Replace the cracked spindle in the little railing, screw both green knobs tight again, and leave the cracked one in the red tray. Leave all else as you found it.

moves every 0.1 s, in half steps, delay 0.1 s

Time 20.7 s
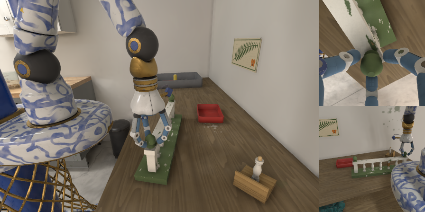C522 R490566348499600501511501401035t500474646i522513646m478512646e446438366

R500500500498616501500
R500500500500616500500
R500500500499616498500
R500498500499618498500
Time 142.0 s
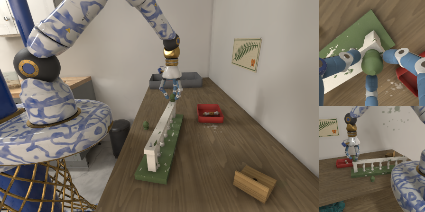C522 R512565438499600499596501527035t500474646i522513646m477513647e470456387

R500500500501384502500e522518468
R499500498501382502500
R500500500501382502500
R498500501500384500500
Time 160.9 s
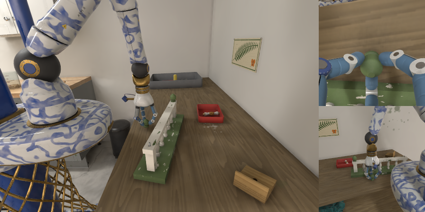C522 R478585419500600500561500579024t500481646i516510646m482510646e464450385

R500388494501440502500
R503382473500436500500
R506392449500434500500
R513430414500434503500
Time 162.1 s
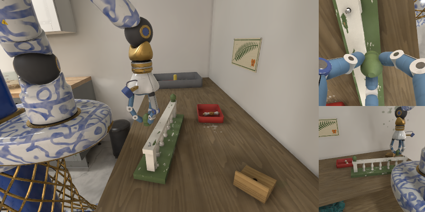C522 R488558360499600501428499570023t500481646i516510646m482510646e433444330

R509512437499474498500
R507510468497488500500
hold
R501502502
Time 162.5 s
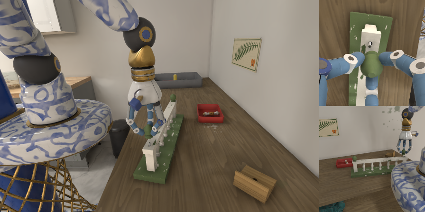C522 R489560352499600500420499561023t500481646i516510646m482510646e432447324

hold
R500500500
hold
R500500497
R500502484
R502504475
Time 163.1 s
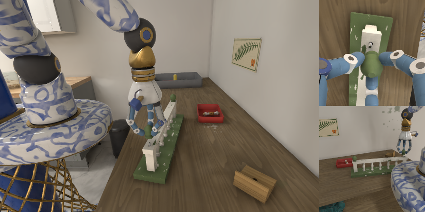C522 R489560352499600500421500561023t500481646i516510646m482510646e432447324

R501508480
R499510493
R500510500
R501512502
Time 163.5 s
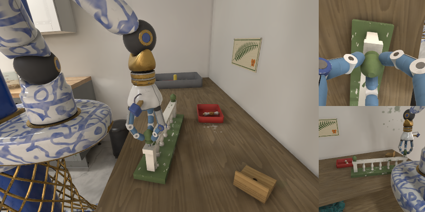C522 R489562348499600500421499561023t500481646i516510646m482510646e432449322

R500514500
R499514498e508510491
R500510500
hold
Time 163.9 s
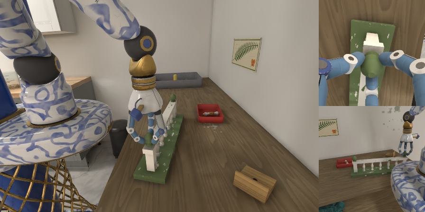C522 R490565348499600500421499561023t500481645i516510645m481510646e434450321

hold
R499504498500514500500
R499504498500536500500i487492493
R500504500498570501500
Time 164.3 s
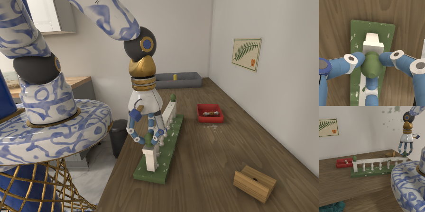C522 R490565348500600500426500567023t500481645i516510645m481511646e434449323

R500504500498602501500
R502502499500616500500
R500502497500620500500
R500504497500620500500
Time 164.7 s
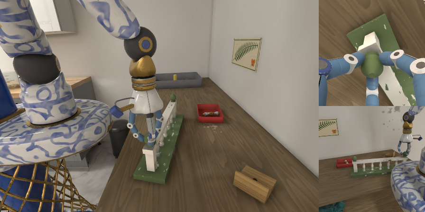C522 R489565348499600500491500600023t500481645i517510646m482511646e436443333

R500502497499620498500e511486538
R500502497497618500500
R500504497500618500500
R502502499500620500500t500509496i484493493m512489493
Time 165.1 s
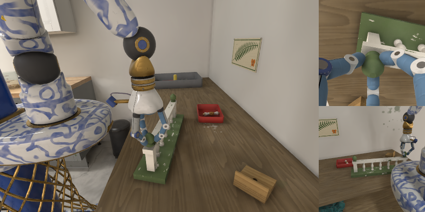C522 R489565348499600499572501570023t500482645i518510646m483512645e438440341

R500502497500620500500
R502504496500618500500
R502502496499618498500
R500502497497620500500
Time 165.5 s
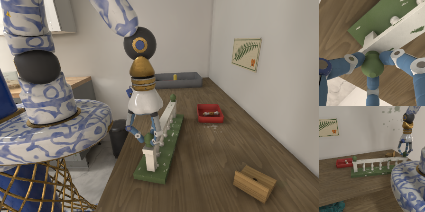C522 R489565349499600500599501488023t500481645i518509646m483511645e440438349

R500502497500620500500i483494492e508498522
R499502496500620500500
R499502496499620498500
R499502498497618500500
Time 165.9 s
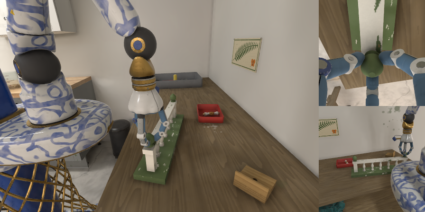C522 R489565348499600500562501422023t500481646i518509646m483511645e442438352

R499502498500618500500
R499502498500620500500
R499502498499620498500e506500519
R499502498497618500500t500511495i484495493m512491494
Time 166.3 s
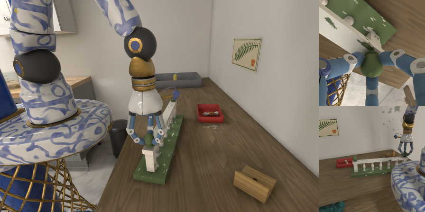C522 R490565348499600500468500405023t500480646i517509645m482510645e443437359

R499502498500618500500
R497502500500620500500
R497502500499612498500
R498502501498570501500
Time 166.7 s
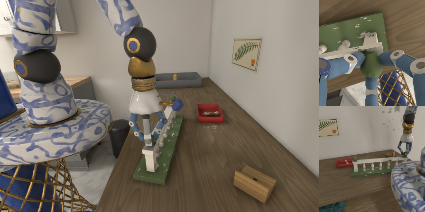C522 R489565348499600500406500465023t500480645i516510645m482510645e445437364

R498502501498526501500
hold
hold
R498502501501498502500t500509496i488496495m510493495
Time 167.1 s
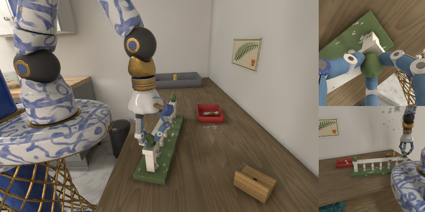C522 R489565348499600499401499485023t500480645i516510645m482510645e445437365

R498502501501494502500t500503499i496499499m504498499
R498502501500484500500t500499500i501500500m499500500
R498502501500468500500t500499500i501500500m499501500
R498502501501432502500t500498500i502501500m499501500
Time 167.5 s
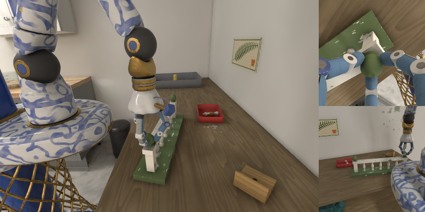C522 R489565348499600500403499476026t500479646i517511646m480510646e445437364

R500500500501400502500t500498500m498502500e492500475
R500498500502386499500
R500496500502384499500m500501500
R501498502501382502500t500499500i502501500m500501500
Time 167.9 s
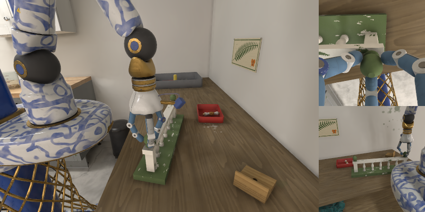C522 R489565348499600500445500417031t500477646i519512646m479512646e443437359

R501498502501382502500
R500498500501382502500
R499500498500384500500i501500500m499500500
R500500500502384499500t500499500i501500500e492502470
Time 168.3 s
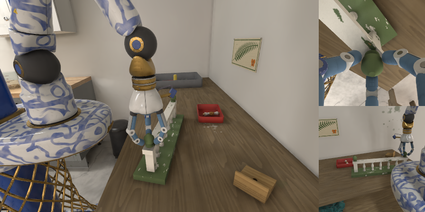C522 R489565348499600500531500405032t500476646i521513646m479512646e442437355

R500500500503382500500i502500501m499501501
R500500500501382502500t500499501
R501500502500384500500
R500500500500384500500
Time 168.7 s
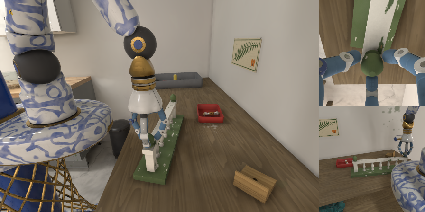C522 R489565348499600500593501464035t500475646i522512647m478513647e440438349

R499500498501382502500t500499500
R500500500501384502500e489510462
R501500502503384500500
R500500500502384499500
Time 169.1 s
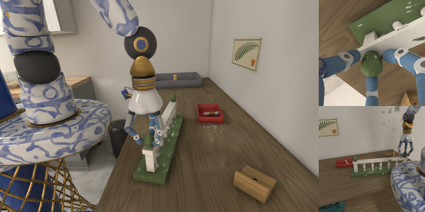C522 R489565348499600500587501549036t500474647i522512647m478513647e438440341

R500500500500382500500
R498500501500382500500
R500500500501384502500e489520454
R499500498501384502500
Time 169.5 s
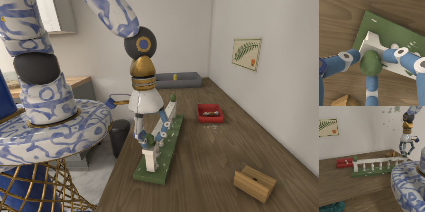C522 R489565348499600500516500599036t500474647i522512647m478513647e436443333

R500500500502382499500
R498502501502384499500
R498502501500392500500
R500500500500432500500
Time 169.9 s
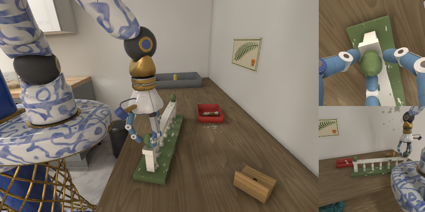C522 R489565348499600500434499575036t500474647i522512647m478513647e434449324

hold
hold
hold
R500498497500502500500t500505500i495497500m505497500
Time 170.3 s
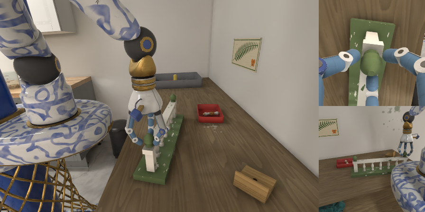C522 R489565348499600500420499561036t500474647i522512647m478513647e434449323

R500498497500504500500
R500498497500506500500t500505500i495497500m505497500
R502500499500508500500t500502499i497499499m502498499
R500502500500514500500t500505497i493496496m508495496
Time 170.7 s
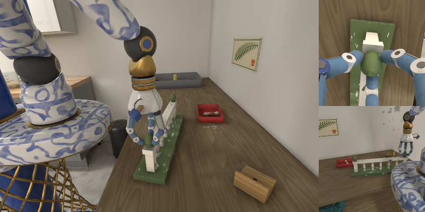C522 R489565348499600500423499563028t500478647i519510647m481512647e434449323

R500502500500528500500t500509496i487493493m513492493e504496505
R500500500500564500500t500510496i485492492m515491492
R500500500498598501500t500508497i488495494m511492494
R500500500498614501500
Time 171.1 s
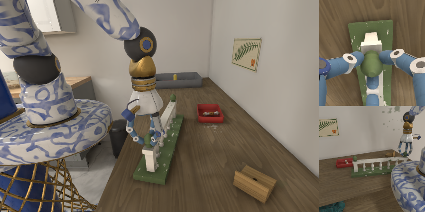C522 R489565348499600500442499581024t500480646i518509646m483511646e434447325

R500500497500618500500t500509496i486494493m512491493
R500498497499618498500t500510496i484494493m514490493
R500498500497616500500i483493492m514489492e510484539
R500498500498616501500
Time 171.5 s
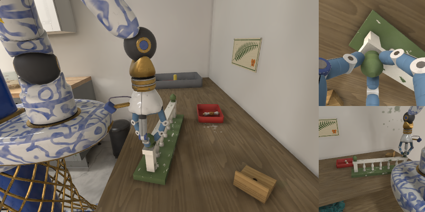C522 R489565348499600500536500593024t500480646i518509646m483511646e437441337

R500498500500618500500
R500500500500618500500
R499498498500616500500
R499498498498616501500
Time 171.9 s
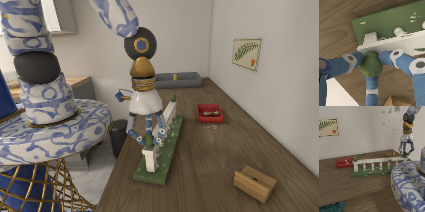C522 R489565348499600500591501541024t500480646i517509646m483511646e439439343

R499500498497618500500
R500500500499618498500
R500498500500616500500e504496520
R500498500500616500500
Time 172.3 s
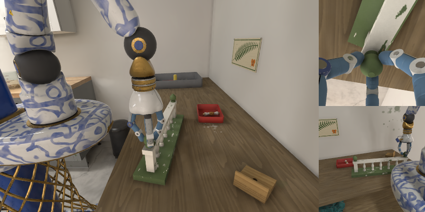C522 R489565348499600500584501446024t500480646i517509646m483511646e441438351

R500498500497618500500
R498498501497618500500t500511495i484495492
R498498501499616498500
R499498498499616498500
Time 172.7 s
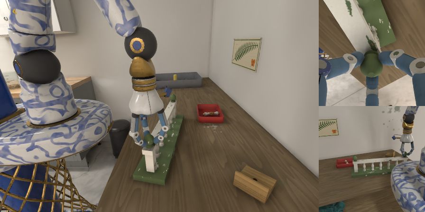C522 R489565348499600500510500401024t500480646i517509646m483511646e443437357

R500498500500618500500
R500498500500618500500e503500516
R500498500497616500500
R498498501497616500500
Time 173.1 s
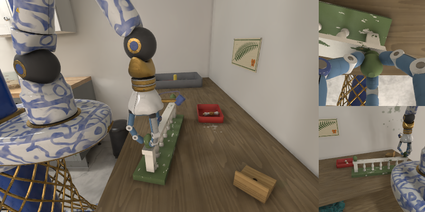C522 R489566348499600500429499429024t500480646i517509646m482511646e444437361

R500498500500610500500
R500498500500568500500
R500498500500524500500
hold
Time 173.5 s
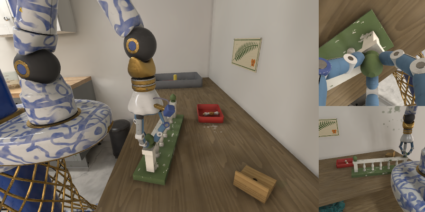C522 R489566348499600500401499485024t500480646i517510646m483511646e445437364

Rt500508497i486496494m512490493
Rt500506497i488497495m510491494
hold
hold
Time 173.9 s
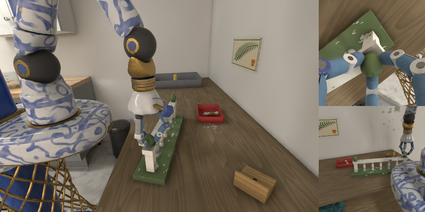C522 R489566348499600500401499485024t500480646i517510646m482511646e445437364

Ri489497495
R500496503
hold
R500498500
hold
R500498500499498498500t500504499i494498498m505496498
R500496500497496500500t500501500i501500500m501500500
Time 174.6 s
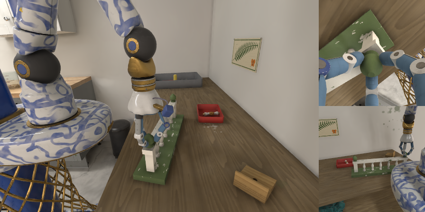C522 R489566348499600500401499485025t500479646i517510646m482510646e445437364

R500498500498490501500t500499500m499501500
R500498500500478500500t500499500i502501500m499501500
R500498500500452500500t500498499m499501499
R500498500501416502500i502501500m499501500
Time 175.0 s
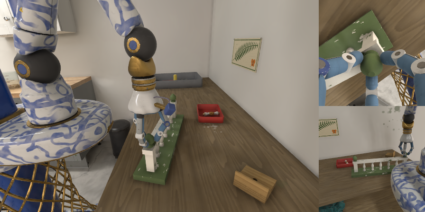C522 R489565348499600499404499471029t500477646i519511646m480511647e444437364

R501500502501392502500t500498500
R501500502501384502500i503501500m498501500e492500472
R501498502501382502500
R502498499501382502500i502501500
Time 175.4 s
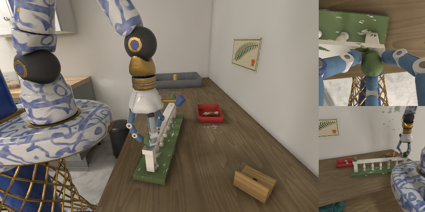C522 R490565348499600499455499411032t500475646i521512646m479512646e443437359

R500498500501384502500t500499500
R500500500501384502500
R500500500503382500500
R500500500503382500500
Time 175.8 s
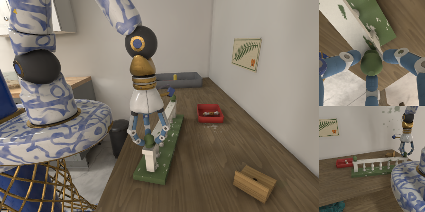C522 R490565348499600499541500409035t500475646i522513646m478513646e442437354

R500500500500384500500e492504472
R500500500500384500500
R500500500501384502500
R500500500501382502500
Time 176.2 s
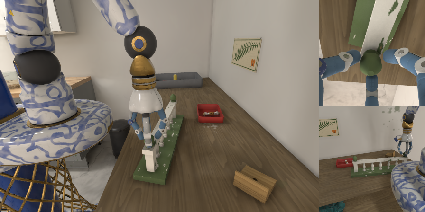C522 R490565348499600499597501474035t500474646i522513646m478513646e440438348

R500500500501382502500
R500500500501384502500
R500500500500384500500e491510463
R500500500500382500500
